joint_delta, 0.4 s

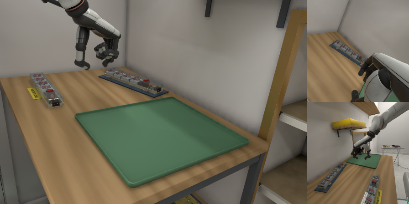R joints 5 -16 134 16 36 -48, 500 32 130, -1 0 -100, 96 28 -1, 32, tips 22 29 160, 23 103 161, 8 62 105, -14 57 93, -31 56 85. Torso joints 404. Camera 207 -762 365, 51 77 -38, 85 -53 8

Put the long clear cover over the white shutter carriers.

done
